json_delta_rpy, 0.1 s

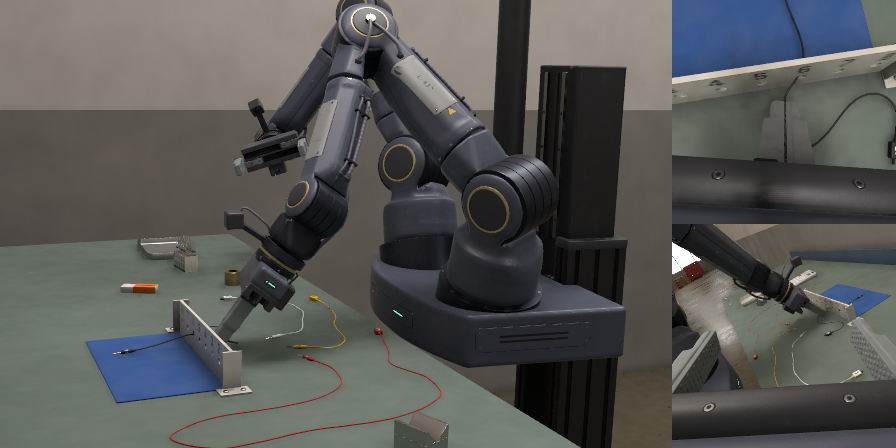R 334 -227 226, 23 97 -7, 92 -24 -32, 110. L 478 171 22, 59 -6 -81, -10 -99 0, 0. Camera 645 1383 397, -26 -95 -17, -97 26 2

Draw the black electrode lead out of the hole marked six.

{}
